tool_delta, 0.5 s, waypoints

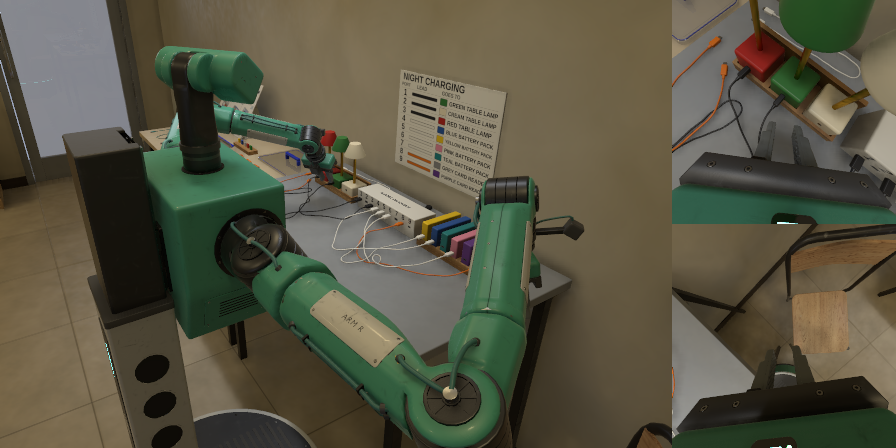R 323 507 690, 25 97 0, -2 0 -100, 25. L -30 641 1636, 25 83 49, 89 0 -46, 25. Base. Camera 723, 0 45 89, 100 -1 0

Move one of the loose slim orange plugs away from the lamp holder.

R500500500 L552358555509502487500 B500500500
